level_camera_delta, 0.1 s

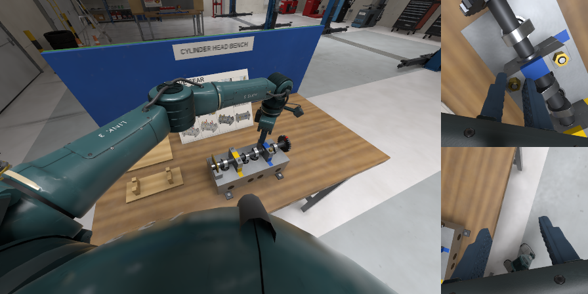R 472 179 190, 20 95 25, 76 1 -65, 58. L 166 410 408, 1 100 -1, -41 0 -91, 21. Base. Head 10 49. Camera 568, 0 75 66, 100 0 0

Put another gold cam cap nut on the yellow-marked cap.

L499498500500500500506
